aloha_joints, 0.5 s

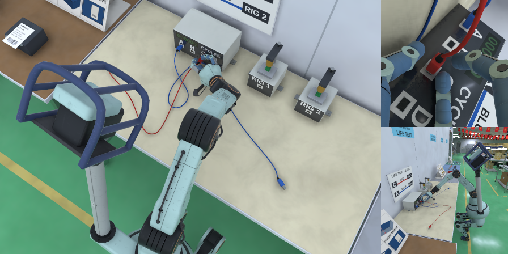R joints -9 25 98 106 47 -139, 627 284 52, 50 80 -33, 13 31 94, 29, tips 0 -33 152, 13 10 145, -16 7 146. Torso joints 49. Base. Camera -175 -239 1355, 37 27 -89, 56 -83 -2
[-0.164, 0.433, 1.708, 1.851, 0.819, -2.432, 0.20, 0.000, -0.033, 0.152, 0.013, 0.010, 0.145, -0.016, 0.007, 0.146, 0.049, 0.000, 0.000, 0.000]

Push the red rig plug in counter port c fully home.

[-0.163, 0.424, 1.683, 1.678, 0.814, -2.590, 0.13, 0.000, -0.022, 0.147, 0.013, 0.007, 0.146, -0.012, 0.007, 0.147, 0.049, 0.000, 0.000, 0.000]
